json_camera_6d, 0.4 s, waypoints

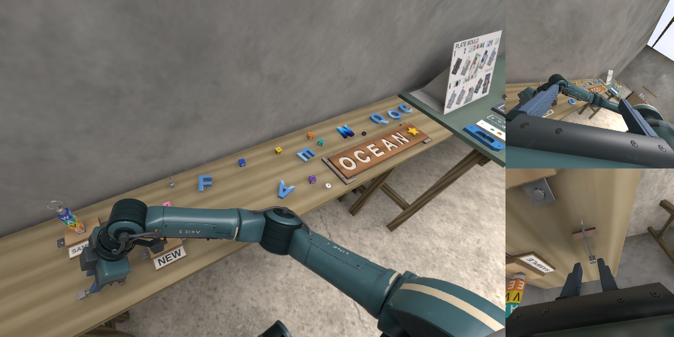R -345 242 526, -57 71 41, 51 70 -51, 29. L -245 175 210, 49 -60 63, 84 15 -52, 110. Base. Camera 632, 9 -63 -77
{"right": {"position": [-0.345, 0.242, 0.526], "rotation": [0.648, 0.077, 0.757, 0.507, 0.698, -0.505], "gripper": 0.029}, "left": {"position": [-0.245, 0.175, 0.210], "rotation": [-0.218, -0.789, -0.574, 0.842, 0.146, -0.519], "gripper": 0.110}, "base": [0.000, 0.000, 0.000]}

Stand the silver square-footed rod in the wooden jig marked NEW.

{"right": {"position": [-0.344, 0.262, 0.546], "rotation": [0.653, 0.082, 0.753, 0.500, 0.701, -0.509], "gripper": 0.024}, "left": {"position": [-0.245, 0.175, 0.210], "rotation": [-0.218, -0.789, -0.574, 0.842, 0.146, -0.519], "gripper": 0.110}, "base": [0.000, 0.000, 0.000]}
